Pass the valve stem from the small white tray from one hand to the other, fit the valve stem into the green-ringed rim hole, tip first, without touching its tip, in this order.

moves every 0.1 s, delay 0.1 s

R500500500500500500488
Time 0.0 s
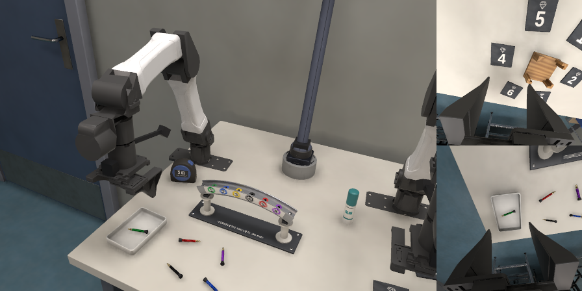C531 R455635418501600502593499463075 L593635363501600503593500463075

R500501500500502500500
R499502500500505500487
R499504499501511500500
R498507499501517501488
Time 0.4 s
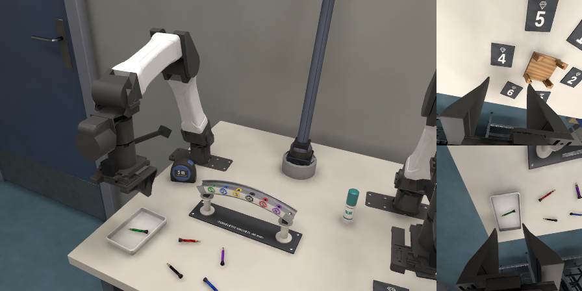C531 R455635418501600502590499457050 L593635363501600503593500463075

R498510499502520501500
R498512499502521501488
R498512499502522500500
R498513499502522500500
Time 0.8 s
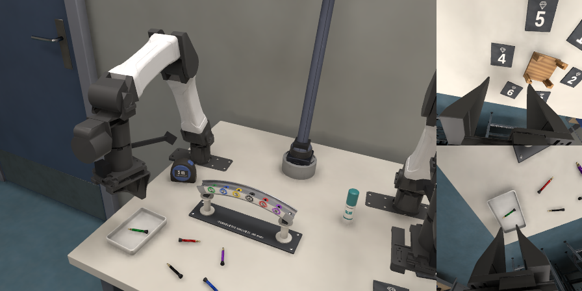C531 R455637417501600502578501437026 L593635363501600503593500463075

R497513499502522501500
R498513499503522501500
R498514499503522500500
R498514499502522500500
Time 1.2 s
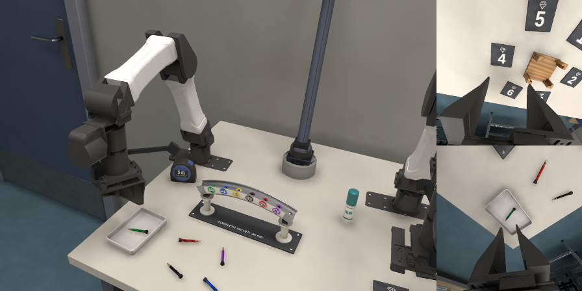C531 R455641416501600504553503415026 L593635363501600503593500463075

R497515499502522501500
R497514499502522501500
R498514499502522501500
R498514499502521500500
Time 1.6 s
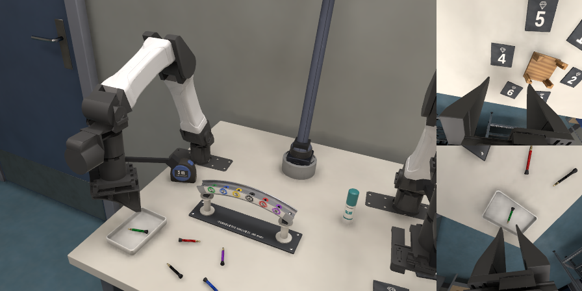C531 R454645415501600505530504405026 L593635363501600503593500463075

R498515499502521501500
R497515499502522501500
R498517500502521500500
R498517499502520500500
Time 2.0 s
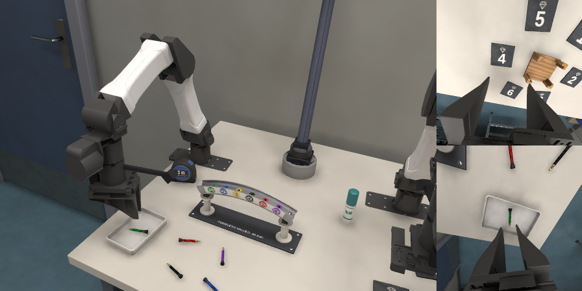C531 R454651415502600507498507400026 L593635363501600503593500463075

R499518499502516500500
R500517500502510500500
R500515501501506500500
hold
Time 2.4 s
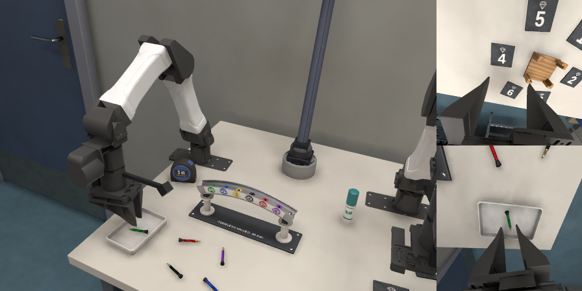C531 R454655414502600507483507402026 L593635363501600503593500463075

hold
hold
R499514502502501499491
R498524502503500499500
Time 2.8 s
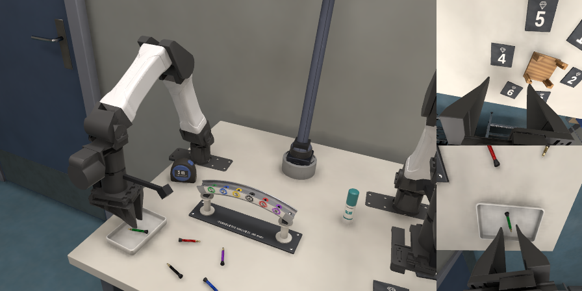C531 R454656414502600507482507402026 L593635363501600503593500463075

R498524502
R499518502
hold
hold
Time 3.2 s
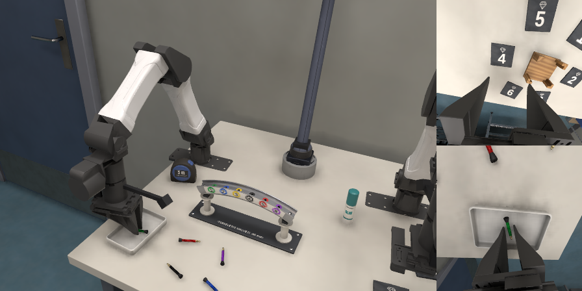C531 R454662414503600509483509402017 L593635363501600503593500463075

R499507503501501500483
hold
hold
hold
R500506503 L499499500500500500487
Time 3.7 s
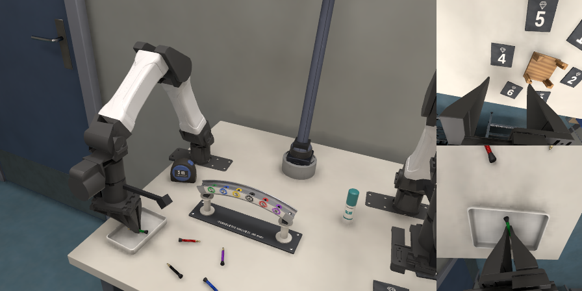C531 R453662414503600508482509402005 L593635363501600503593500463075

R500499503500501498500 L495495503499502502500
R501490502498501495500 L490489506497504505482
R506476498494501491500 L481481511494508509500
R510462493490501488500 L473475516491512512487
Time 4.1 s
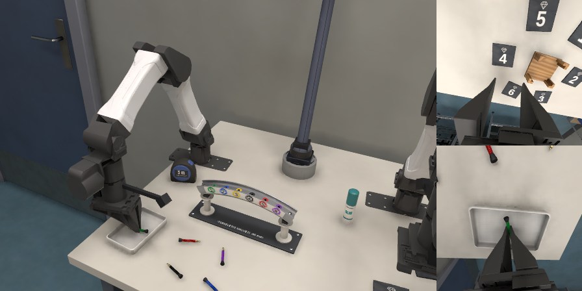C531 R454662414506599508482509402005 L591634364498600502592502461048

R513455489488501487500 L470472518490514514500
R517456488488501486500 L470473519491514514487
R522460489489500485500 L471476519491514514500
R525463491491500484500 L471478520491514514500
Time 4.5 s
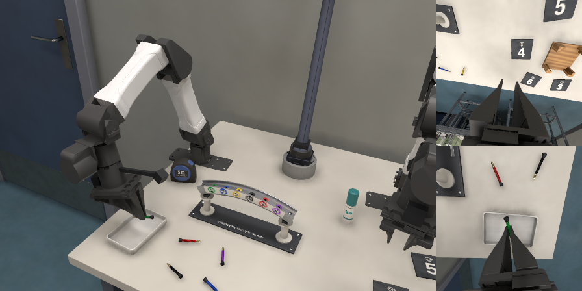C531 R460649412524597496481501402005 L580624370481598492583511445022

R528465491492500484500 L470479521491514514500
R529467491492499484500 L469478521491514514500
R533469491492498484500 L469479520491514515500
R535470491492498483500 L469481520491514515500
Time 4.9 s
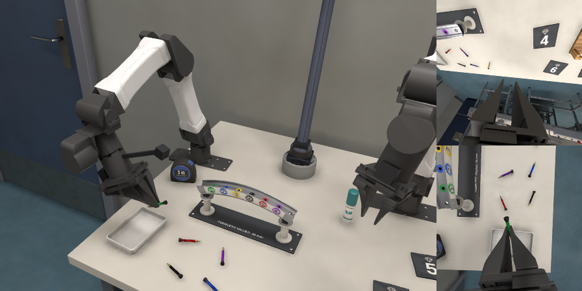C531 R471636408548587487481496402005 L567616377459590485567518428022

R537471490493498483500 L470482519491514514500
R538473491494498482500 L469482520490514514500
R539475492496498482500 L468482520490514515500
R538476494497498482500 L468483521491514515500
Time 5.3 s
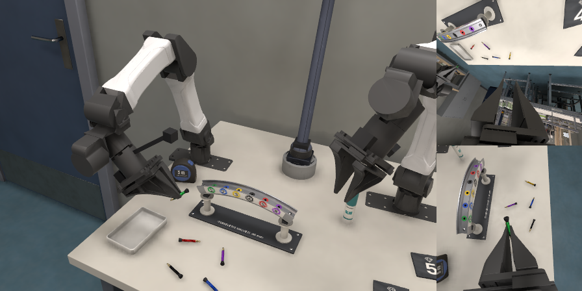C531 R483628405565574483482493402005 L556610383443580484551519416022

R538478495498498482500 L468485521491515514500
R538479496498498481500 L467486521491515514500
R539480496499497481500 L467488520491514514500
R539481496499497481500 L466489520490514515500
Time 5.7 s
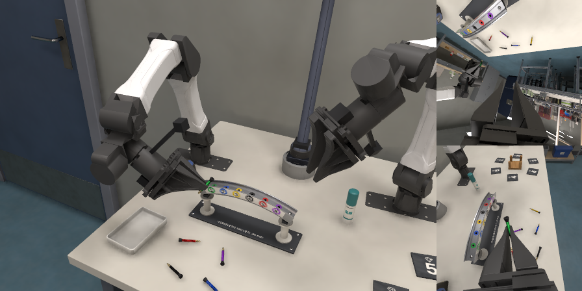C531 R499619402583554483484494402005 L542604391425565488529516406022

R536484497499497483500 L465491521490514514500
R532488498500498484500 L464492522491515514500
R524491498501498488500 L463495520491514513500
R516493499500499492500 L462500517492512512500
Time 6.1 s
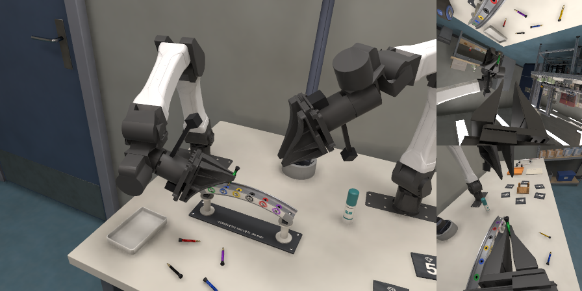C531 R511614402592537486486496401005 L530601398414551495511509401022

R509496499500499495500 L468507512495508508500
L478512507498505503500
L489511504
hold
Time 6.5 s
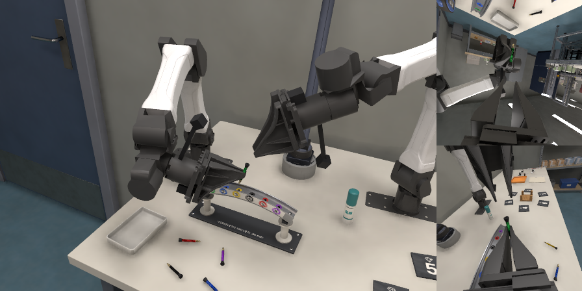C531 R515613401594530487488497401005 L518601402408539501499501400022

hold
L498505501
L498506501
L496511501
L494516501
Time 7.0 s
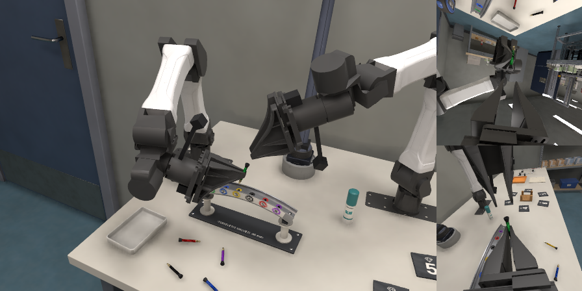C531 R515613401594531487488497401005 L517602402408539501499501400022

L493520501
L494519501500500499500
L495516501
L496511501
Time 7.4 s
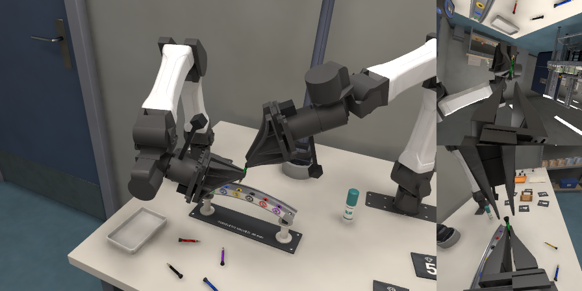C531 R515613401594531487488497401005 L515607403408540502499501400022

L497508500
hold
L499507500501499499500
hold
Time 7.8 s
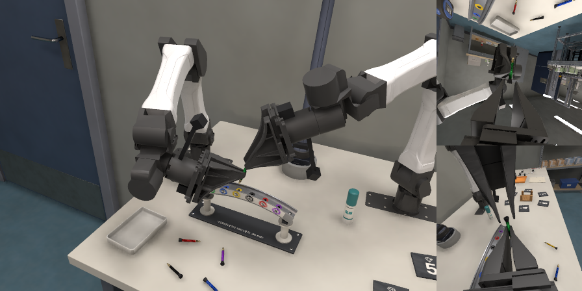C531 R515613401594531487488497401005 L515608403408539501499501400022

hold
L499505501501500499478
hold
hold
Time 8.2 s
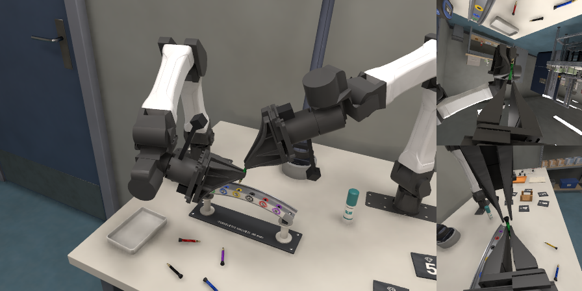C531 R515613401594531487487497401005 L515608403408540501499501400008

hold
hold
hold
R501499500500500499525
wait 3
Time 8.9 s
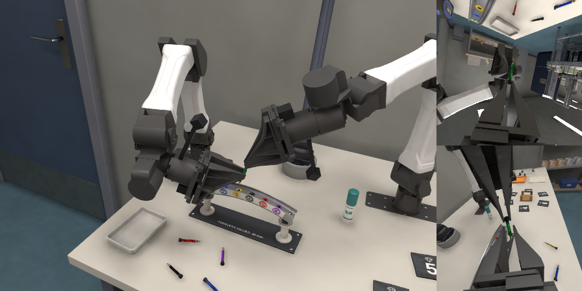C531 R515613401594531487487497401030 L515608403408540501499501400008

R498498500500501499500
R491496501500503499500
R480493500500506500500
R465490498500510501500
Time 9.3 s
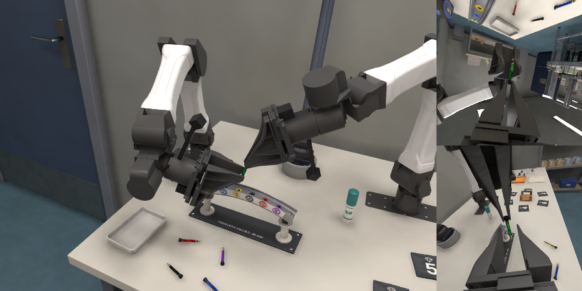C531 R512612401594531484484498401030 L515608403408540501499501400008

R457491494501513502500 L497505503500500498500
R456494488503513503500 L493506509499501495500
R458499483506513503500 L486507517498502490500
R461505478509513502500 L478507524497503485500
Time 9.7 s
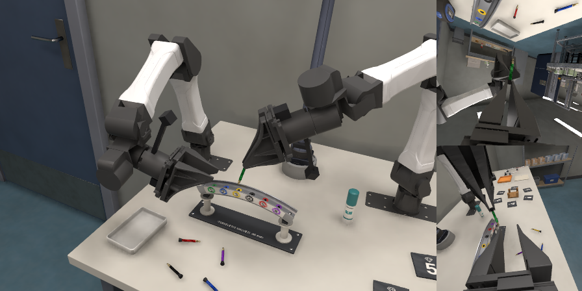C531 R496610396589534469467501406030 L513611406411546502498501400008

R467512477511511501500 L474508530496504482500
R475514479510508501500 L473510534495504480500
R484511485506506501500 L474515535495505480500
R491506492503503501500 L475520535495505480500
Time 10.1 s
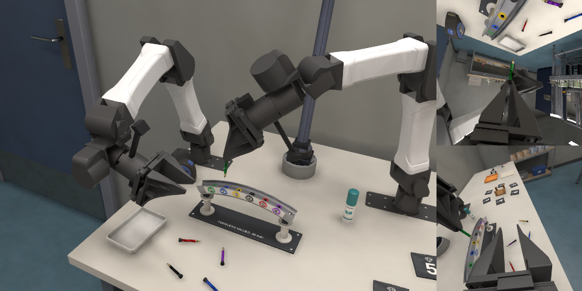C531 R486614389585539463456512411030 L502613418425566503493496400008

L479523532496504481500
L483523528497503484500
L489521521498503488500
L495518513499502493500
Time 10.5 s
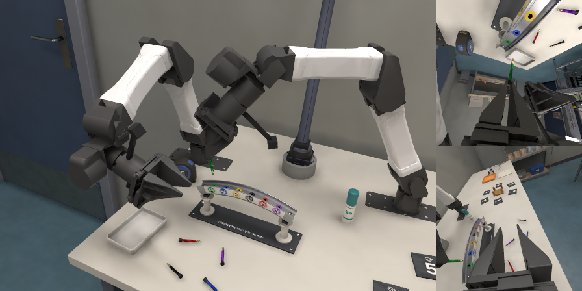C531 R486614388584539463456512411030 L495620427439579503488494401008

L498513508499501496500
L499509503
hold
hold
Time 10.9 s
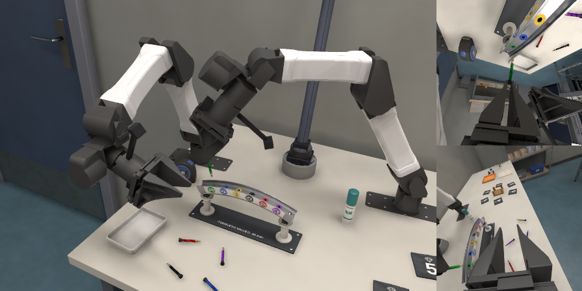C531 R486614388584539463456512411030 L495623429442581503486494401008

L500508502500500499500
L501510502499500500500
L502510502
L503502502
hold
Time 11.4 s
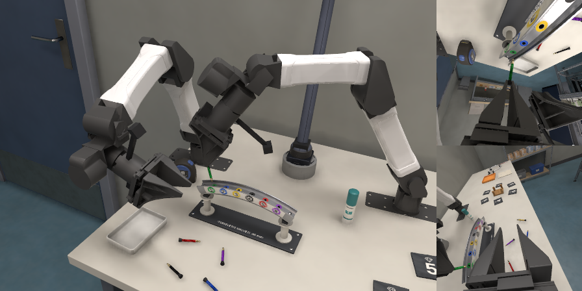C531 R486614388584539463456512411030 L495627430443582503486493401008

L500492501499500503500
L500492501
hold
hold
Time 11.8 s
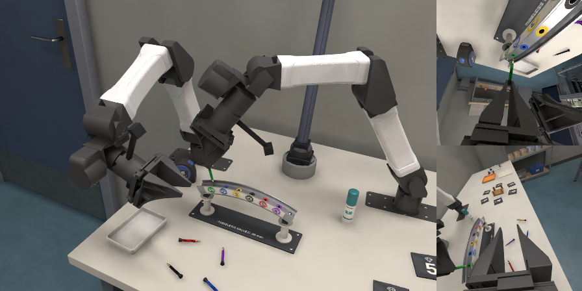C531 R486614388584539463456512411030 L495627430443582502486493401008

L501497499
L502501498500500502500
L503504498
L502503497
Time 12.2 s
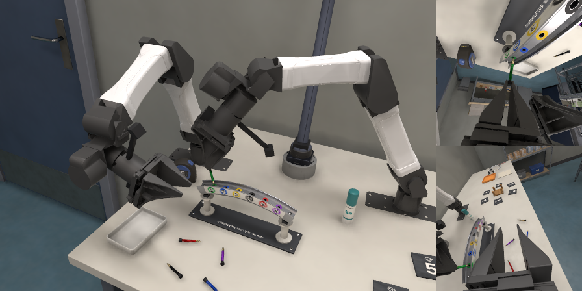C531 R486614388584539463456512411030 L496629429443582502486493401008

hold
L501496498
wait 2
L500502499500500497500
L501510499500499494500
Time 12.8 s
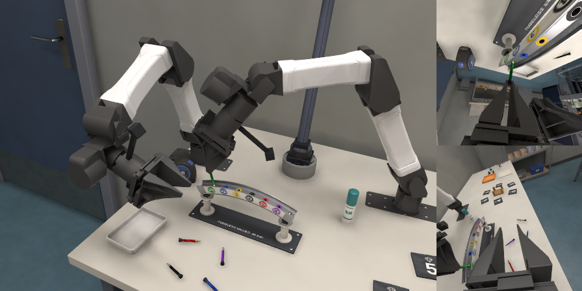C531 R486614388584539463456512411030 L496631429443582502486493401008

L502514498499499492500
L503515497
L505511496
L506509498500500498500
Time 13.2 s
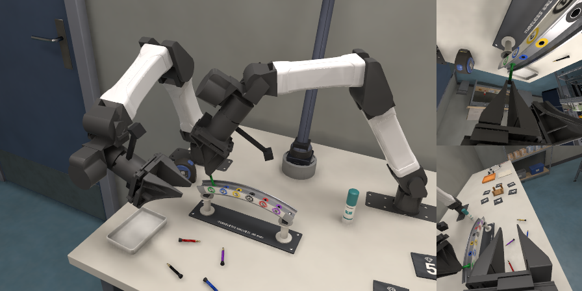C531 R486614388584539463456512411030 L496633429447585502486493401008

L508513497
L507512497500500500500
L507508497500500502500
L507511497501500502500
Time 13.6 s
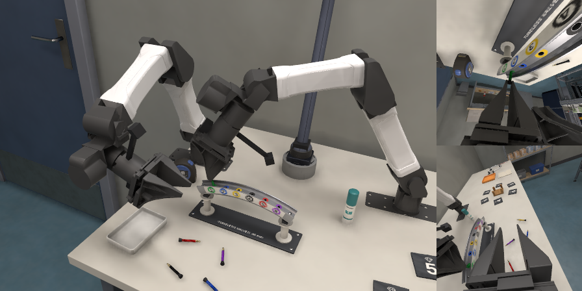C531 R486614388584539463456512411030 L497636428447585502486494401008

L507512497501500501500
L507512497500500501500
hold
hold
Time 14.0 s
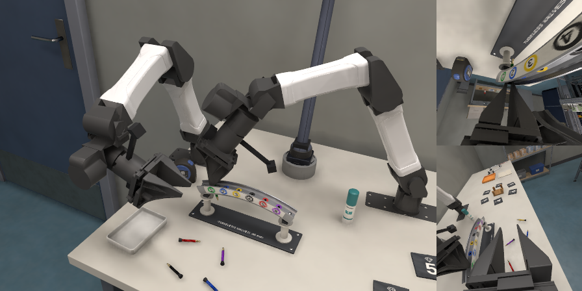C531 R486614388584539463456512411030 L498640428443582502486494401008

hold
L502502499500500499510
L500499499500500500506
L498492499
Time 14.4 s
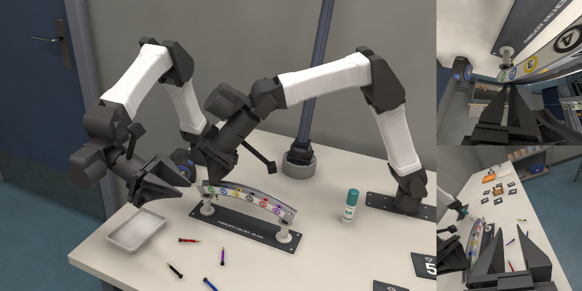C531 R486614388584539463456512411030 L498640428443582503487494401012

L497482500
L499463501500500502500
L503444502500500506510
L510442501500501507500
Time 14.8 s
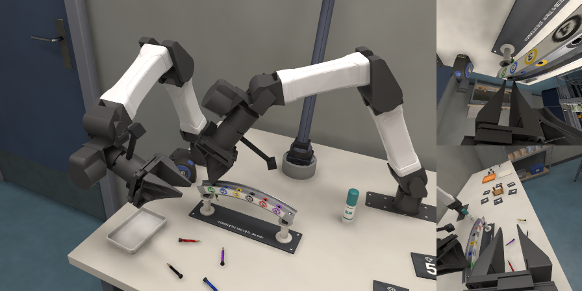C531 R486614388584539463456512411030 L498635429444583503487495401014

L515451499500501507500
L512467501
hold
hold
